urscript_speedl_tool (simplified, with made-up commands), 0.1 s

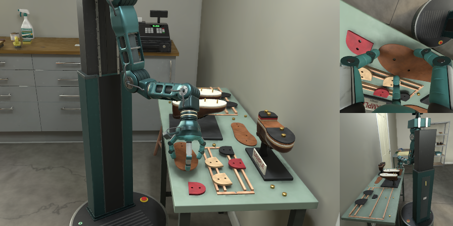R 83 603 1007, 0 100 0, -2 0 100, 89, tips 0 -52 153, 46 27 152, -47 27 153. Base. Camera 657, 1 39 92, 100 -3 0

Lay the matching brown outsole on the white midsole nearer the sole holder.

speedl(in_tool([0.000, 0.000, 0.000, 0.00, 0.00, 0.00]), a=5)
rq_move(127)
set_thumb([0.000, 0.000, 0.000])
set_index([0.000, 0.000, 0.000])
set_middle([0.000, 0.000, 0.000])
set_base([0.000, 0.000, 0.00])
